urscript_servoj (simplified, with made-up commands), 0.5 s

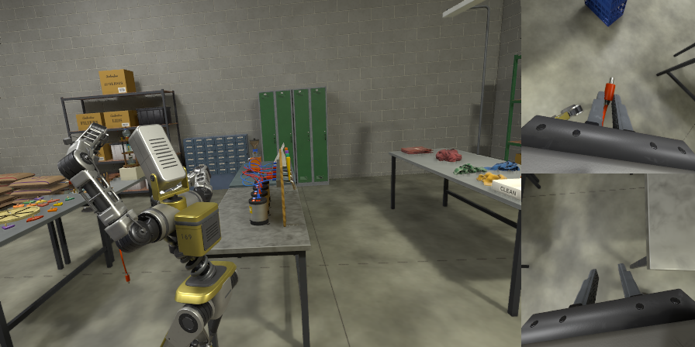R joints 117 63 -126 135 -113 93 -49, 363 -322 903, 25 -43 -86, -87 -50 0, 36. L joints 152 12 -108 73 -62 114 -80, 405 112 1278, 32 38 -87, 77 -64 0, 15. Torso joints 352. Base. Camera -719 971 1500, 35 -91 -21, -94 -34 -7
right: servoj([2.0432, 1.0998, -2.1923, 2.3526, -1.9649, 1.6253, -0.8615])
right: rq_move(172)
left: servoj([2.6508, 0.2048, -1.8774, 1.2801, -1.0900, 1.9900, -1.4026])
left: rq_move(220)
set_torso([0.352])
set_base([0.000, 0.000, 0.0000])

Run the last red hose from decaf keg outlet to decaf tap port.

left: rq_move(255)
set_base([0.011, 0.000, -0.0157])
